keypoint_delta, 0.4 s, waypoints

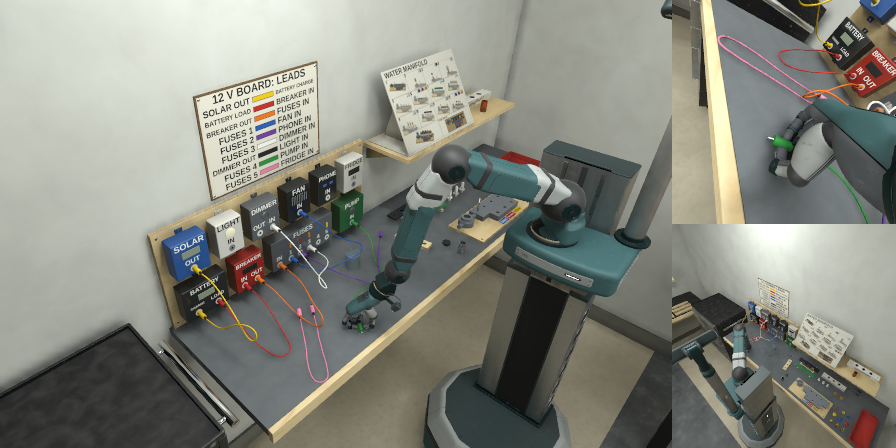R 71 1115 1037, 5 100 -8, -100 5 4, 4, tips 18 32 106, 18 60 107, 7 44 74. Base. Camera 1951, 0 57 82, 100 0 0

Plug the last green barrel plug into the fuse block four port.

R499501511492499487502498489t501515493i503486493m500500495 B500500500
